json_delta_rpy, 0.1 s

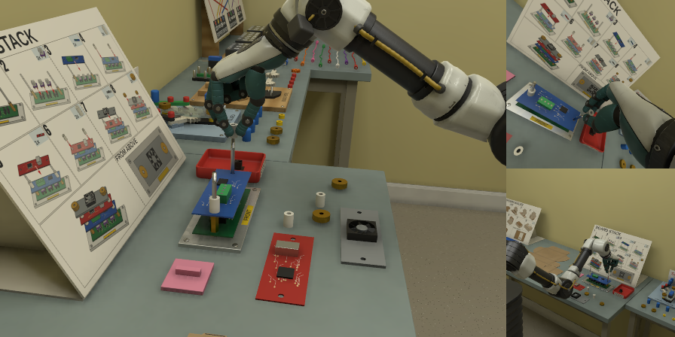R 637 -363 120, 5 -5 -100, 99 -15 5, 3, tips 16 38 124, 24 53 125, 6 59 125, -10 43 56, -22 41 51. Base. Camera 613 376 372, -1 -92 -40, -100 -1 3

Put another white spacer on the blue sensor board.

{"arm": {"position": {"x": 0.4, "y": -0.6, "z": -2.3}, "grip": 0.00, "thumb": {"thumb_x": -1.6, "thumb_y": -1.6, "thumb_z": 1.0}, "middle": {"middle_x": 0.2, "middle_y": -1.3, "middle_z": -1.1}}}
